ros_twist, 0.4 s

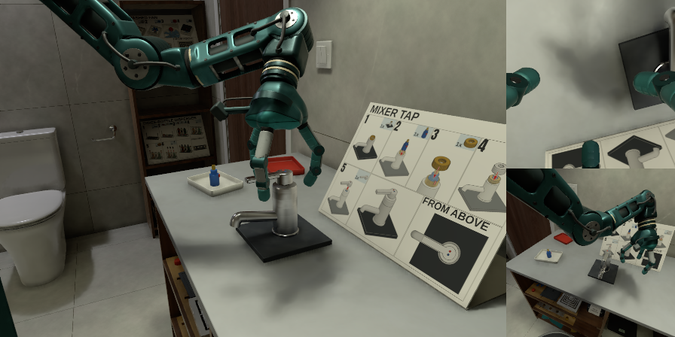R 308 -426 1015, -1 0 -100, 93 36 -1, 90, tips 0 -58 153, 44 26 153, -44 26 153. Camera -126 -830 1229, 65 70 -31, 72 -69 -4

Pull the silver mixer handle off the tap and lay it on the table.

twist: {linear: {x: 0.186, y: 0.125, z: -0.008}, angular: {x: -0.01, y: -0.01, z: 0.46}}
gripper: {position: 0.064}
thumb: {thumb_x: 0.000, thumb_y: 0.029, thumb_z: 0.000}
index: {index_x: -0.018, index_y: -0.010, index_z: 0.000}
middle: {middle_x: 0.017, middle_y: -0.010, middle_z: 0.000}
